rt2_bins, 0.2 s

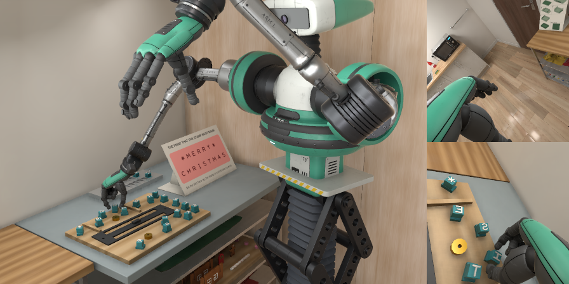R 389 -560 41, 0 0 -100, 86 -51 0, 16, tips 15 25 124, 15 68 126, 7 43 74, -10 40 66, -21 39 60. L 563 248 574, 0 0 -100, -100 0 0, 96, tips 15 12 123, 21 -106 124, 4 -106 125, -13 -107 122, -28 -104 102. Base. Camera 875 903 728, -51 -81 -29, -84 54 -3

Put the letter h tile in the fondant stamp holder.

0 128 128 128 128 128 128 217 128 130 128 128 127 129 128 128 128 128 128 128 128 128 128 128 128 128 128 128 128 0 128 128 128 128 128 128 128 128 128 128 128 128 128 128 128 128 128 128
